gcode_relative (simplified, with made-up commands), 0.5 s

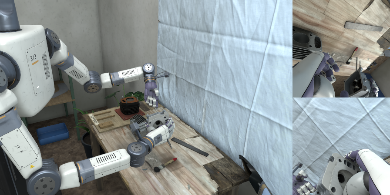R 554 110 210, -4 99 -10, 98 6 20, 92, tips 14 -4 125, 20 106 123, 4 101 126, -15 107 122, -28 105 102. L 560 292 220, 14 -99 0, 0 0 100, 28, tips 16 -17 106, 16 -77 108, 6 -44 74, -10 -40 66, -22 -38 59. Base. Camera 499 -807 764, 0 91 -42, 100 -1 0

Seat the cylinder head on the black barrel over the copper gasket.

T1 G91 G1 X19.6 Y-5.2 Z15.7 A4.3 B10.5 C-8.8 S77.1
T1 M100 (ring) 0.7 -1.1 0.2
